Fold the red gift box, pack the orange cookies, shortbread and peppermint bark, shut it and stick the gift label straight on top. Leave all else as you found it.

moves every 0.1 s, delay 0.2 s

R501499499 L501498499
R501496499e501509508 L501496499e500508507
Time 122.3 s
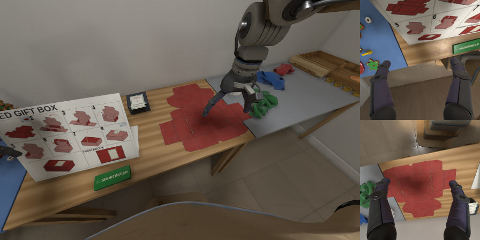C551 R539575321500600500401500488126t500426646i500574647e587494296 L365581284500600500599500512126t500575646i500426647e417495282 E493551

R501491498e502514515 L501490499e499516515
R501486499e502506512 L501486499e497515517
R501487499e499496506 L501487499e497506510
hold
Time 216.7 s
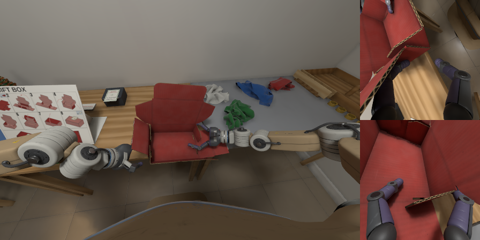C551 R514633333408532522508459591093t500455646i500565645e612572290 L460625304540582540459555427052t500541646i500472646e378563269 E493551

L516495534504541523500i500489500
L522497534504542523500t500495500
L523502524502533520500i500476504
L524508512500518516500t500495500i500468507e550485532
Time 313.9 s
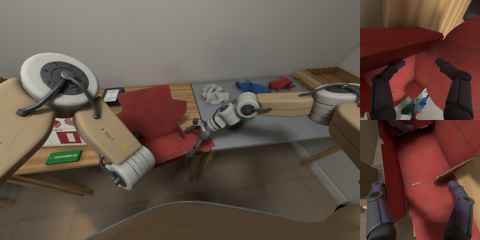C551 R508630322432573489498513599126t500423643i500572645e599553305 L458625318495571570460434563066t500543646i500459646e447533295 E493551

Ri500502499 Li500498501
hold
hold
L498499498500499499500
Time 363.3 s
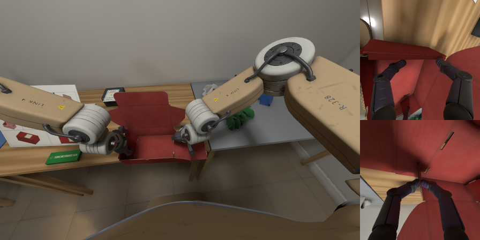C551 R498630330474585546407491465000t500494646i500507646e554533313 L439626321493586550467451581066t500544646i500461647e404529292 E493551

hold
L500501499500499500500i500496500
L500498499504499502500t500500501
L500497498505498501500
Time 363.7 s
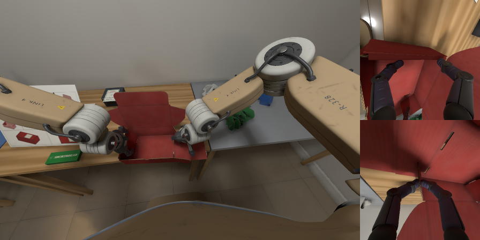C551 R498630330474585546407491465000t500494646i500507646e555533313 L439626321493587550467451581074t500546645i500455647e404529292 E493551

L499497498504495498500i500501500
L498498498501494496500t500501500i500501500
L498500499498497497500i500501500
L500501499496499498500i500500501
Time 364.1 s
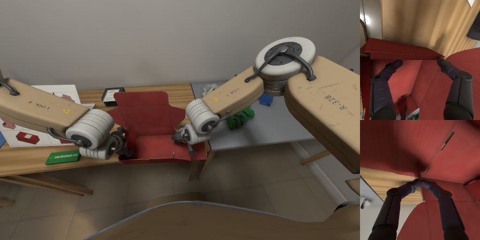C551 R498630330474585546407491465000t500494646i500507646e555533312 L439626321492584554462447576076t500546646i500453646e407529293 E493551

L501501499496500498500i500500501
L501501500496501499500i500499500
hold
hold
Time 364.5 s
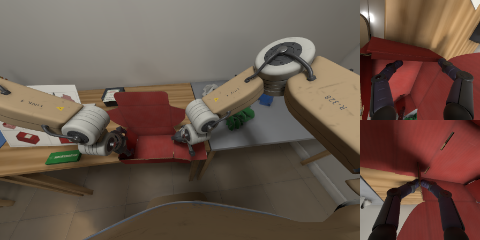C551 R498630330474585546407491465000t500494646i500507646e555533313 L438626321493586550459452578077t500548646i500454647e404529292 E493551

hold
L500501498498504501500t500498500
L499501498497507503500
L498501498497509504500
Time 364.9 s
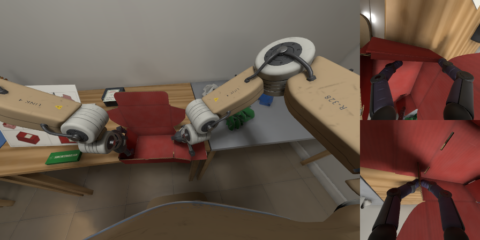C551 R498630330474585546407491465000t500494646i500507646e555533313 L438626321494587549460453578078t500548646i500453647e403529292 E493551

L498501498497510504500t500497501
L498501497497510504500
L498501497496509504500t500496501e492503497
L500501498497506503500i500501500
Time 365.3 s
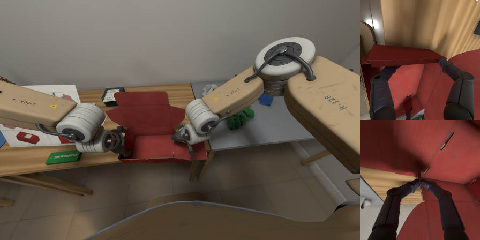C551 R498630330474585546407491465000t500494646i500507646e555533313 L437626321495588548472453584079t500549646i500453647e401529291 E493551

hold
Lt500494501
hold
L500502498498502501500
L500502498498505502500t500493500
L500502498498507503500
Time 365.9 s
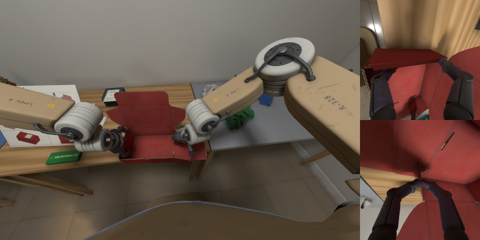C551 R498630330474585546407491465000t500494646i500507646e555534313 L437626320495588547478453586079t500549646i500453647e399529290 E493551

L500502497497508504500
L499502497497508504500t500493500
L498502497497506503500t500492500
hold
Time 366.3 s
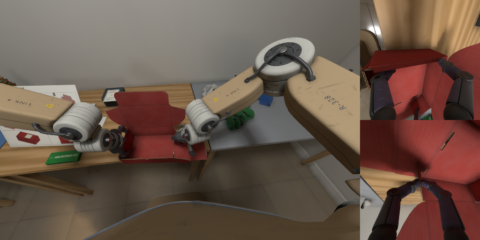C551 R498630330474585546407491465000t500494646i500507646e555533313 L437626320495588547484453587079t500549646i500453647e399529290 E493551

hold
R501502499
R501504499 L500502498498501501500
R501506499 Lt500492500i500501499
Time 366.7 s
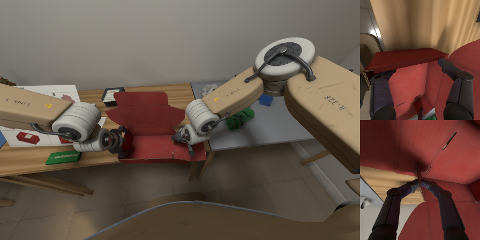C551 R498630330474585546407491464000t500494646i500507646e555533313 L436626320496589546489454588077t500548646i500454647e398529289 E493551

R501506499
R501505500 L500501497
R501505500 L499500497i500501500
L499500497499501501500
L498500498499502501500
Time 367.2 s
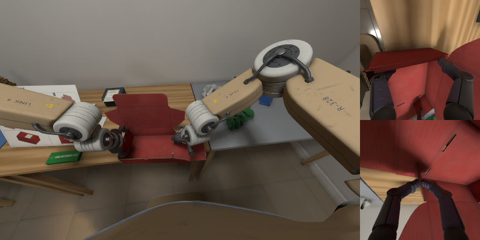C551 R498631330474585546407491464000t500494645i500507645e554534313 L436627321495588546489453588077t500548646i500454646e398529290 E493551

L497500497498503502500t500492500
L497500498498503502500
hold
Lt500493500
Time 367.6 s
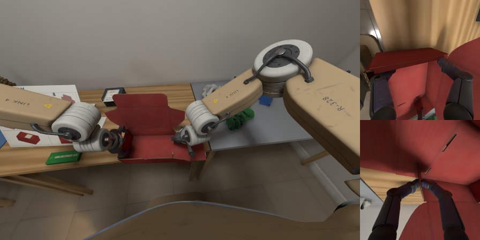C551 R498631329474585546407491464000t500494645i500508645e554534313 L436626320496588546491453588076t500547646i500454646e398529290 E493551

L497501497
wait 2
L498500497499501501500t500494500i500502500
L498499497501501501500
L498499497502501501500
L498499498502501501500
